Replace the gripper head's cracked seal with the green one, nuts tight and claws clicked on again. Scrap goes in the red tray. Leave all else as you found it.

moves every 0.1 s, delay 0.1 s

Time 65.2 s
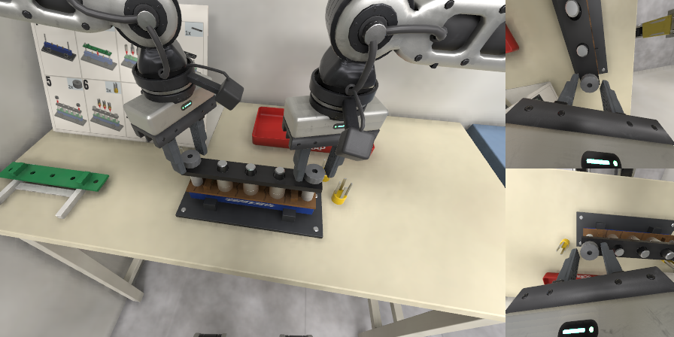C549 R525571308500600500400500507041e596520294 L475572315500600500428500431041e410498290 E501549

R500500499500561500500 L500500500500561500500
R500500500500561500500 L500500500500561500500
R500500500500561500500 L500500500500561500500e496508502
R500500500500561500500 L500500500500561500500
R500500500500561500500e499492499 L500500500500561500500
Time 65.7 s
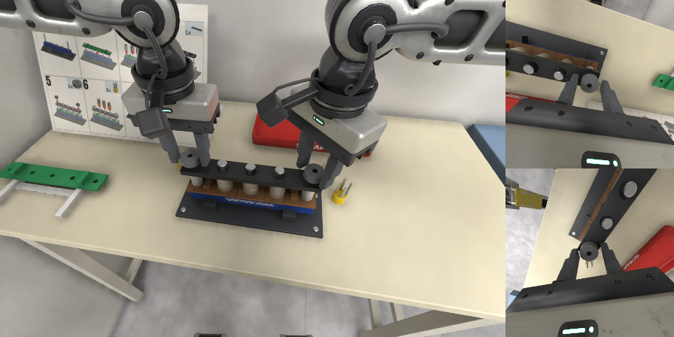C549 R525571308500600500463500593041e596516294 L475572315500600500406500535041e408502292 E501549

R500500500500561500500 L500500500500561500500
R500500500500561500500 L500500500500561500500
R500501500500561500500 L500501500500561500500e498508502
R500500500500561500500 L500501501500561500500
R500500500500561500500e499491498 L500500500500561500500
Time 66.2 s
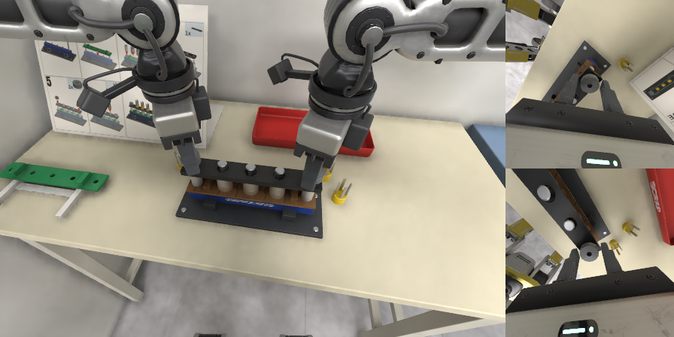C549 R525572308500600500568500574041e596513294 L475572315500600500491500600041e407508293 E501549

R500500500500561500500 L500500500500560500500
R500500500500561500500 L500500500500561500500e498506501
R500500500500561500500 L500500500500561500500
R500500500500560500500 L500500500500561500500
R500500500500560500500e498490498 L500501500500561500500e499505500
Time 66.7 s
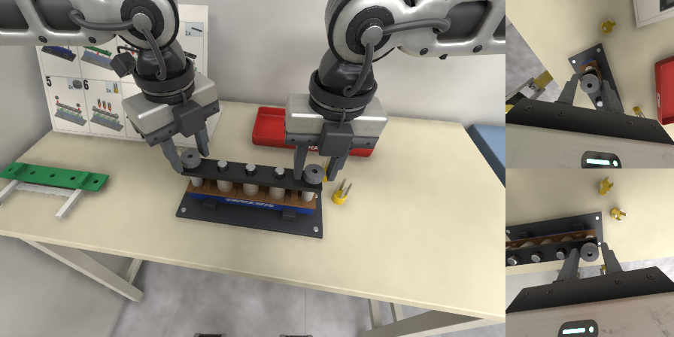C549 R525572308500600500592500461041e595509293 L475572315500600500591500541041e406512294 E501549

R500500500500561500500 L500500500500561500500
R500500500500561500500 L500500499500561500500
R500500500500561500500 L500501500500561500500
R500500500500557500500 L500500500500556500500
R500500500500536500500 L500500500500536500500e500500500
